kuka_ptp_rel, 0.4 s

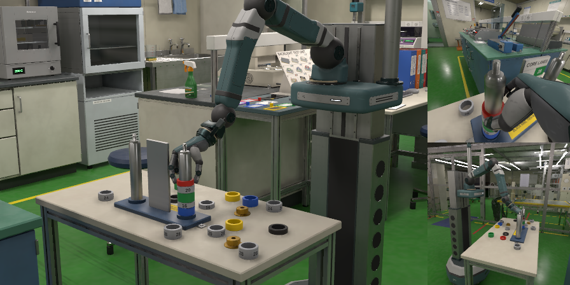R joints 8 57 106 -32 49, 675 -52 128, 41 40 -82, 70 -71 0, 30, tips 15 15 124, 15 74 126, 7 45 63. Torso joints 738. Base. Camera 1730 1159 593, -68 -70 -22, -72 70 -1

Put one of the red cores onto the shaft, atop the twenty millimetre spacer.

PTP_REL {A1 0.98, A2 -4.84, A3 7.62, A4 -3.14, A5 -0.21}
GRIP(39.5)
SET_thumb({thumb_x 0.1, thumb_y -13.4, thumb_z 0.6})
SET_index({index_x -0.2, index_y 15.2, index_z 0.7})
SET_middle({middle_x 0.0, middle_y -0.5, middle_z 2.5})
